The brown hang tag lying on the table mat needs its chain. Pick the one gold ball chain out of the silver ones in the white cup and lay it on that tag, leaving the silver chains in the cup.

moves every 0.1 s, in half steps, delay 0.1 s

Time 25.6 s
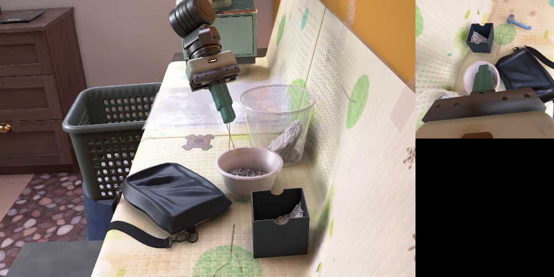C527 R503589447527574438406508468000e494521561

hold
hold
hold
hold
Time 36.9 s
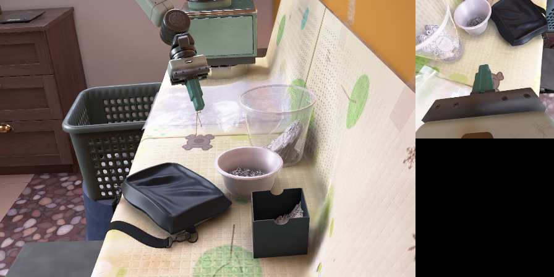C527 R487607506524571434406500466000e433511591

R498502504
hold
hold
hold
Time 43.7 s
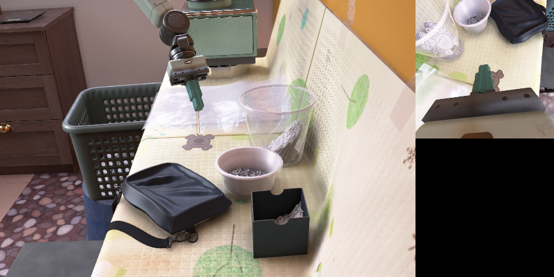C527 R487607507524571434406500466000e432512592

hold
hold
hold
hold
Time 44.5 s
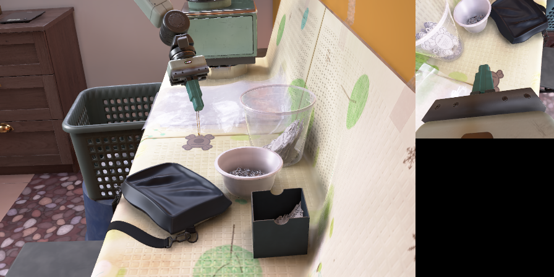C527 R487607507524571434406500466000e432512592

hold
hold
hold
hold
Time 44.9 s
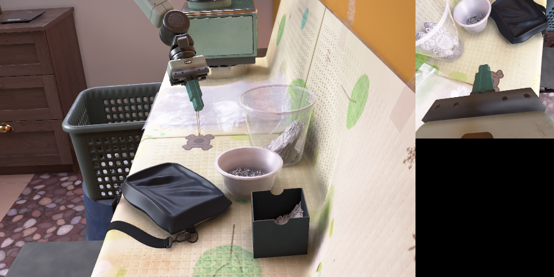C527 R487607507524571434406500466000e432512592

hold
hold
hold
R499510502
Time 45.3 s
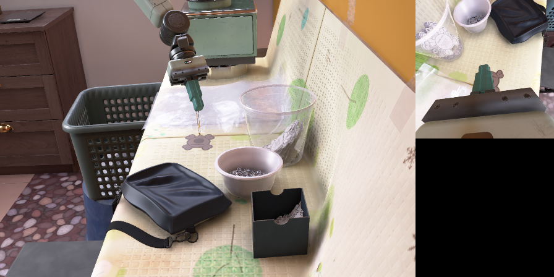C527 R487607507524571434406500466000e432512592

R497520505
R496532509
R492538507
R489542506
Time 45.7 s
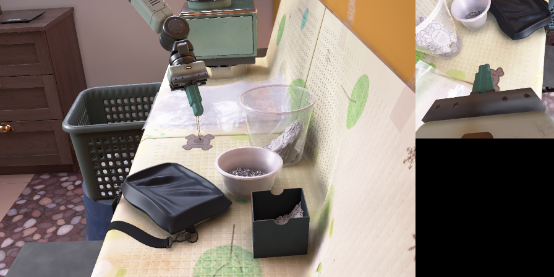C527 R487611508524571434406500466000e431516592

R485540500
R488540492
R493538488
R499536488
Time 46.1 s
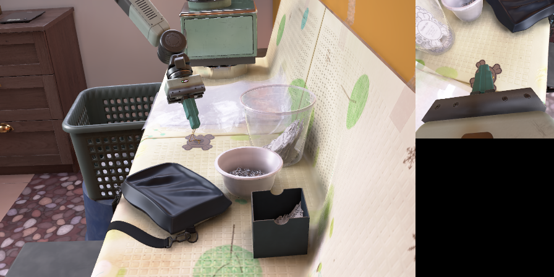C527 R484621507524571434406500466000e428525592

R504530491
R507524494
R508520497500500500516
hold
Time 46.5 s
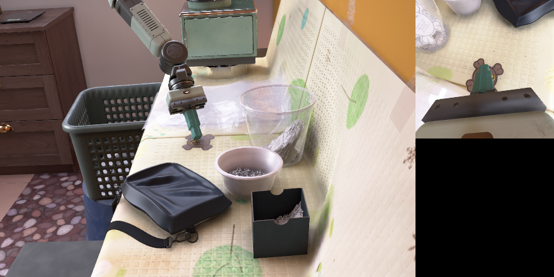C527 R485627506524571434406500466000e429531591

hold
hold
R500500500
hold
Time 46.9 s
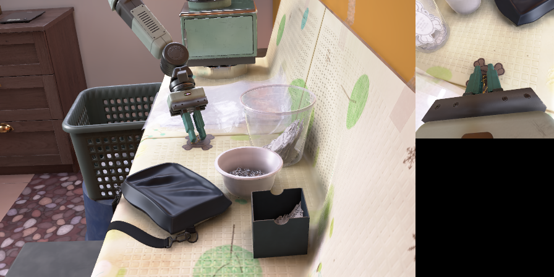C527 R485628506524571434406500466016e429533590

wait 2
R500492500
R500482500500500500508
R501468498
R502454496500500500511
R504448491
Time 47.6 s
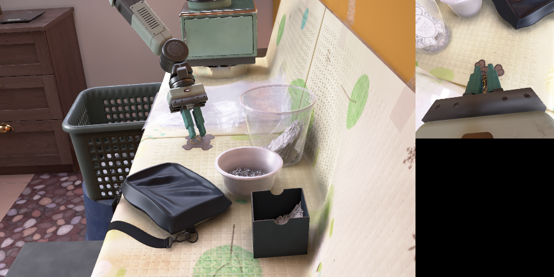C527 R485624505524571434406500466016e430529590

R504452486500500500512
R505464489
R503478493
R502488496
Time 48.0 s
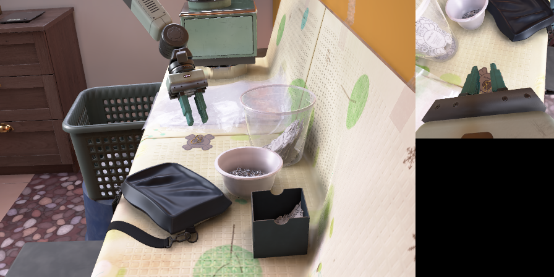C527 R486615503524571434406500466027e432519590

hold
hold
hold
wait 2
R501498489498502499500
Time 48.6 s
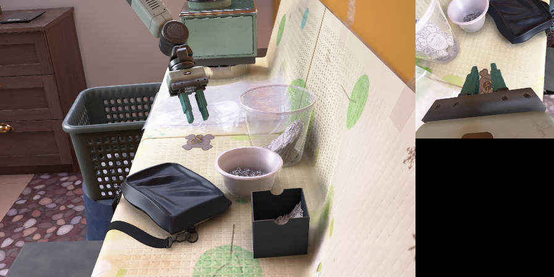C527 R486613503524571434406500466028e433518589

R502496477499504497500
R506494459499506493500
R508492440498508490500
R511490419497512488500
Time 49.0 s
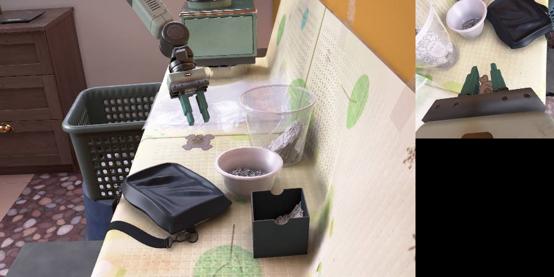C527 R487612496524569432405503469028e435519587

R513486405496514485500
R515488397496514485500
R516490390494514484497
R514492390494514484497
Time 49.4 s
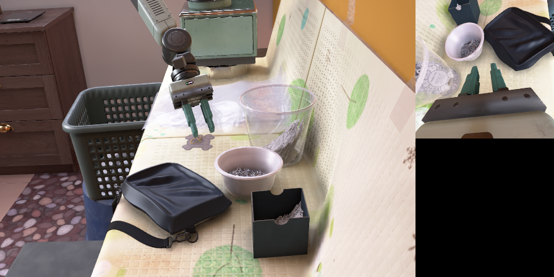C527 R490610476525565428403513479028e444523578

R511496395496514485500
R513496407496512489500
R512498417497510492500
R507500442498508495500
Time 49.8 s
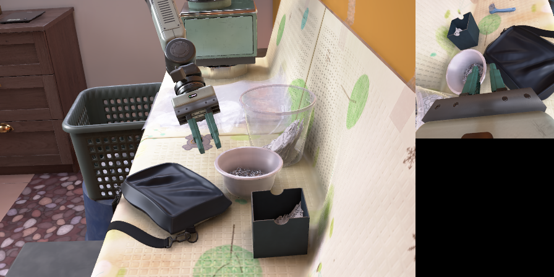C527 R493609455524561424403522487025e463528567

R507496461497504496500
R500498480499502497500
R502500492
hold
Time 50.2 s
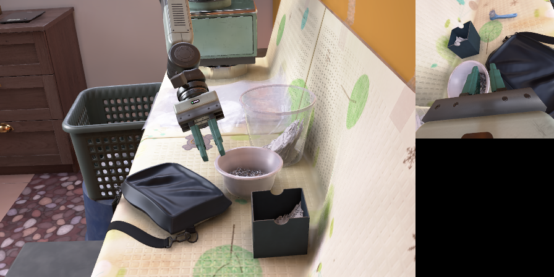C527 R494608447524560423404525489025e476532563

hold
hold
R504510500
R508520502500500500496
R513530501
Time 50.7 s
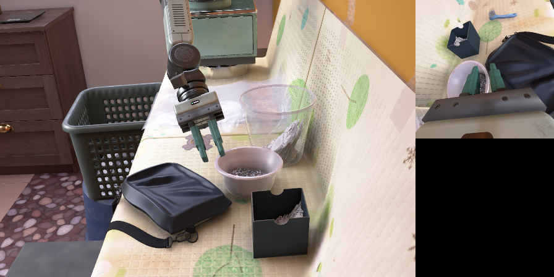C527 R495609447524560423404525489025e477533563

R513532501
R512532503500500500496
R506524501
R502514501
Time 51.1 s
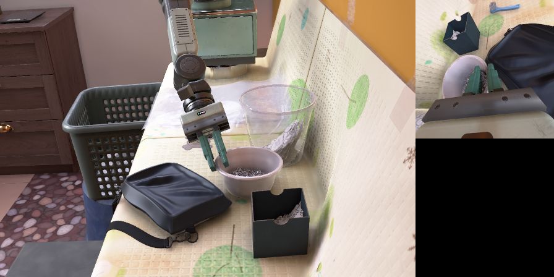C527 R497616448524560423404525489017e477538562

hold
R500500500
R502500501500500500496
hold
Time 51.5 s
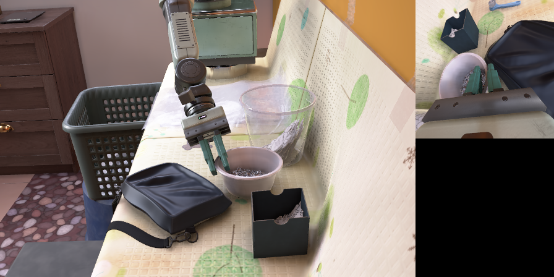C527 R498617448524560423404525489017e477540562

R500500500500500500497
hold
R500500500500500500497
hold
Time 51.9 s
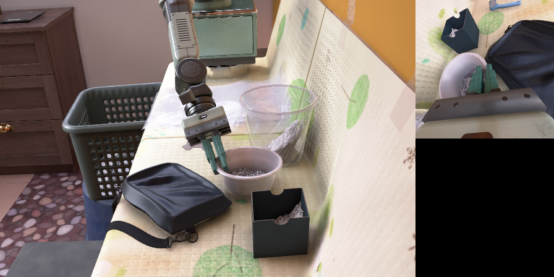C527 R498617448524559423404525489010e477540562

hold
hold
R500500500500500500497
hold
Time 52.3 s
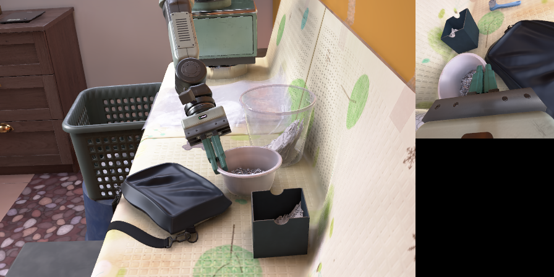C527 R498617448524560423404525489007e477540562

R503500499
R506500496
R514498493
R523498489
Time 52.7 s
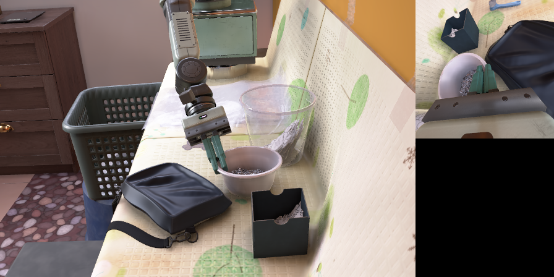C527 R498617448524560424404525489006e478540562

R529500485
R533500482
R536500484
R534500485500500500506
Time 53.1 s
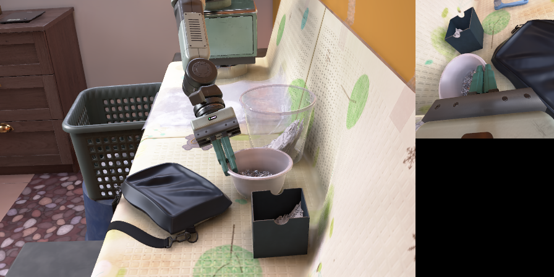C527 R504617445524560424404525489006e486542561

R524500487
R517500492
R509500495
R504502497
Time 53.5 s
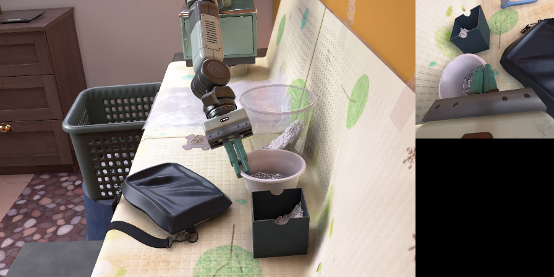C527 R509617443524560424404525489006e494546561

hold
hold
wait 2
R500502500498500499514
hold
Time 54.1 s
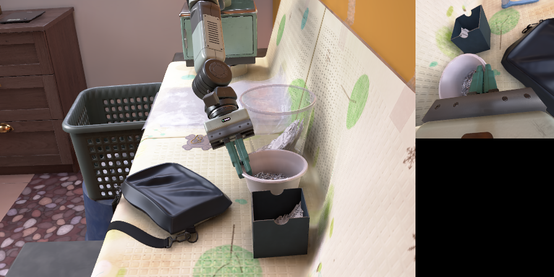C527 R510617442524560424404525489006e494547561

hold
R501498498499502502500
R498494499
R496486500500500500500
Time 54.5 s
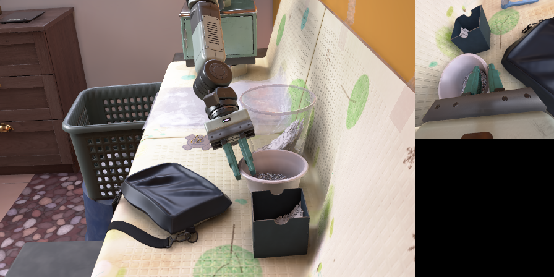C527 R510617442524559423404525490020e494547561

R487472499500500500506
R479456497
R466446502500500500512
R450438508
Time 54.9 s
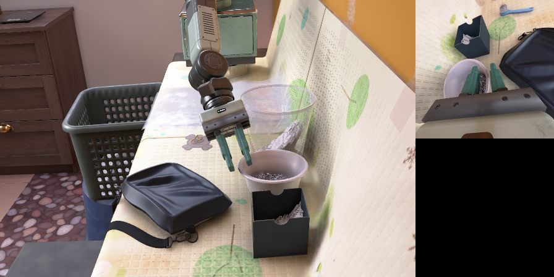C527 R507610442523559423404525490033e492541560

R442436511500500500509
R444442511
R458458509503498499503
R471472506
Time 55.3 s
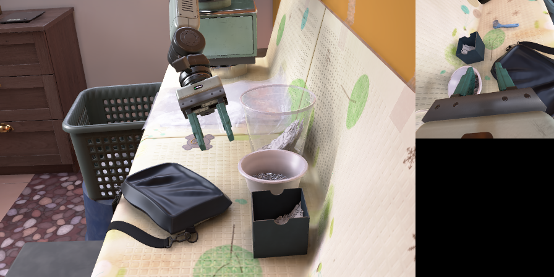C527 R495598444524559423404525490051e483527562

R485486504500500500500
hold
hold
hold
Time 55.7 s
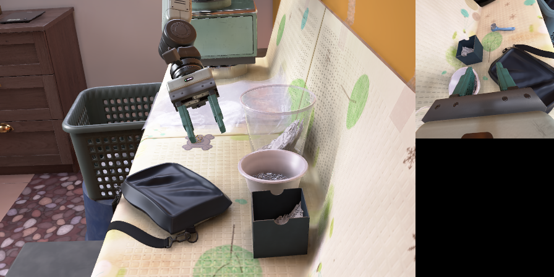C527 R492595445524559423404525489050e480523563

hold
R500500500
hold
hold
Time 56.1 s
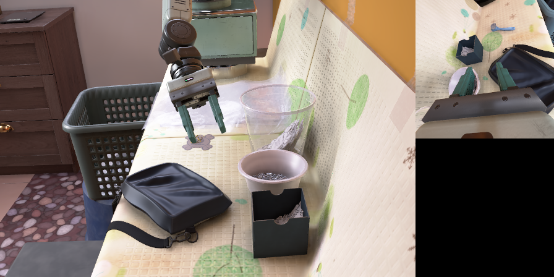C527 R492595445524559423404525489050e481523563

hold
hold
hold
hold
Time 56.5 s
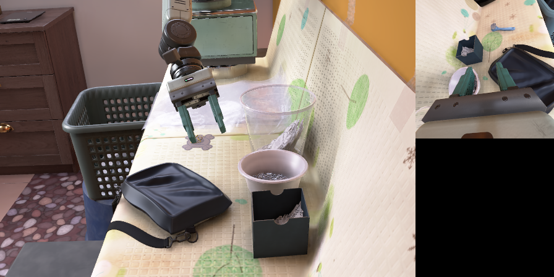C527 R492595445524559423404525489050e481523563

done
